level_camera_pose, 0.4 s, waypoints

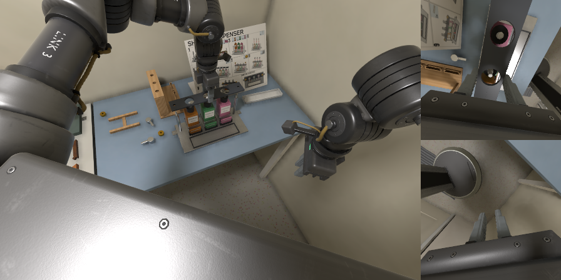R 247 442 181, 0 100 0, 33 0 94, 20. L -10 493 521, 0 100 0, 38 0 -93, 51. Base. Camera 677, 0 85 53, 100 0 0
R562610295500600500533500594020 L497623380500600500538500407051 B500500500

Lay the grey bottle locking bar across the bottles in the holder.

L497630380500600500538500407041
